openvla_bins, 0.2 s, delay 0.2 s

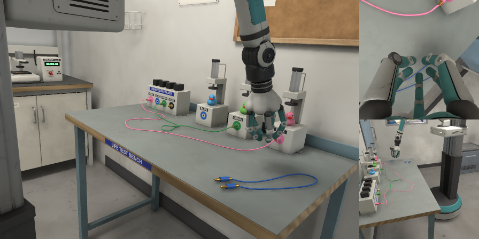R 269 47 818, 21 89 39, 52 24 -82, 30, tips 0 -23 146, 21 -7 146, 14 19 146, -13 19 147, -22 -7 146. Base. Camera 358, 7 -96 -27

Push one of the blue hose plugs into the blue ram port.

118 136 109 117 78 140 49 128 128 128 128 128 128 128 128 128 128 128 128 128 128 128 128 128 128
